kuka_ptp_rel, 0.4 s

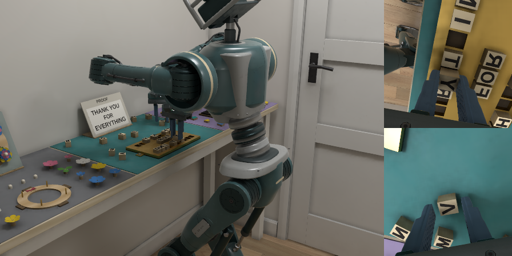R joints 98 39 -116 98 -86 69 116, 470 -187 32, -1 -1 -100, 86 51 -1, 36. L joints 92 8 -106 121 -96 76 -156, 263 -18 44, 0 1 -100, 100 1 0, 23. Torso joints 349. Base. Camera -713 1284 609, 54 -78 -31, -82 -57 0

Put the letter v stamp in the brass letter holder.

R: PTP_REL {A1 -0.91, A2 -0.22, A3 -0.27, A4 -0.50, A5 -0.54, A6 -0.75, A7 -0.06}
R: GRIP(17.0)
L: PTP_REL {A1 -1.16, A2 -0.35, A3 -1.36, A4 -0.64, A5 -1.65, A6 -0.78, A7 0.12}
L: GRIP(13.2)
